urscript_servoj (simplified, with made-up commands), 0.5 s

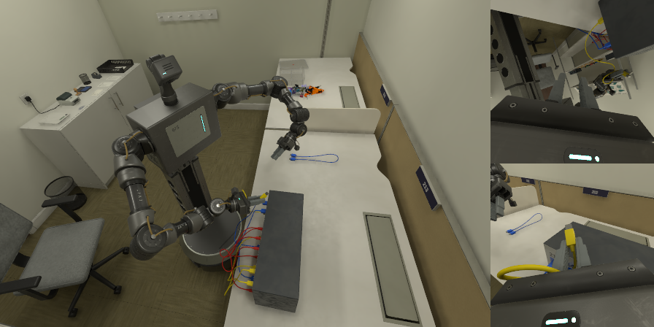R joints 70 29 -117 114 28 -25 -135, 509 37 260, 50 84 -21, 85 -44 28, 15. L joints 50 74 -71 102 -54 46 -13, 371 327 225, -15 -88 -46, 78 -39 49, 27. Torso joints 807. Base. Camera 924 -430 1127, -51 49 -71, 75 66 -9
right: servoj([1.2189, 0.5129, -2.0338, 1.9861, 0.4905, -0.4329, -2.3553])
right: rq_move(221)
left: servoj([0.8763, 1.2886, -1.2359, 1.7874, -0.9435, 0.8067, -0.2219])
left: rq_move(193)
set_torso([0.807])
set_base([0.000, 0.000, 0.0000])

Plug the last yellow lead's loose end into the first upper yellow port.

right: servoj([1.3562, 0.6823, -2.0625, 2.0654, 0.1617, -0.7006, -1.8828])
right: rq_move(255)
left: servoj([0.8684, 1.5417, -1.2824, 1.9523, -0.9800, 0.3722, -0.4175])
set_base([0.000, 0.000, 0.0002])
